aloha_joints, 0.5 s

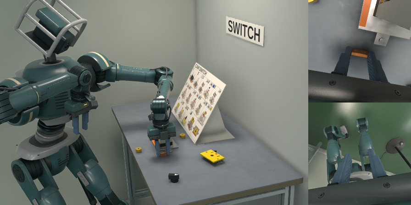R joints 111 41 -89 128 -59 92 -92, 276 -120 1023, -17 -1 -99, 0 -100 1, 33. L joints 74 46 -87 108 76 -85 22, 425 179 821, 0 0 -100, 66 75 0, 32. Torso joints 348. Base. Camera 1269 -998 1586, -56 75 -35, 82 57 -7
[1.288, 0.795, -1.525, 1.890, 1.332, -1.486, 0.377, 0.29, 1.935, 0.716, -1.554, 2.237, -1.026, 1.613, -1.606, 0.30, 0.348, 0.000, 0.000, 0.000]

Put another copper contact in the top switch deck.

[1.309, 0.800, -1.508, 1.905, 1.356, -1.514, 0.378, 0.00, 1.935, 0.716, -1.554, 2.238, -1.026, 1.613, -1.606, 0.30, 0.348, 0.000, 0.000, 0.000]
